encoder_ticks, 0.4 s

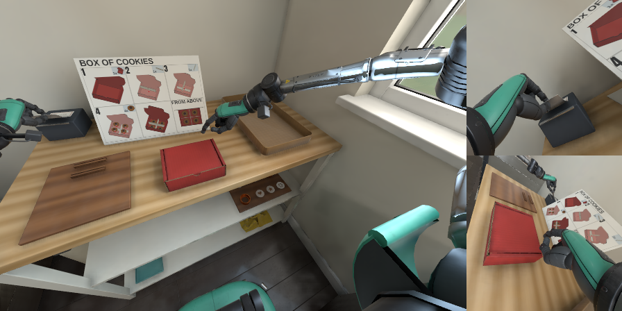R joints 134 47 -143 95 -16 29 112, 563 -155 98, 10 19 -98, 47 86 21, 0, tips 33 78 95, 29 110 121, 5 40 64, -10 38 59, -22 38 55. L joints 66 36 -39 40 -33 10 85, 812 413 117, 79 -5 -61, -61 2 -79, 0, tips 15 -40 123, 17 -51 125, 7 -45 63, -10 -42 56, -22 -42 51. Torso joints 227. Base. Camera 144 -29 430, 65 -27 -71, -34 -94 5
3569,2587,420,3133,1869,2380,3327,0,33,78,95,29,110,121,5,40,64,-10,38,59,-22,38,55,2800,2459,1604,2508,1669,2161,3017,0,15,-40,123,17,-51,125,7,-45,63,-10,-42,56,-22,-42,51,227,0,0,2048

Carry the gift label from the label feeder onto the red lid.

3570,2587,419,3135,1869,2379,3328,0,33,78,95,29,110,122,5,40,64,-10,38,58,-22,38,55,2821,2557,1473,2680,1686,2036,3143,0,16,-49,120,19,-40,121,7,-44,63,-11,-42,57,-21,-41,52,227,0,0,2048
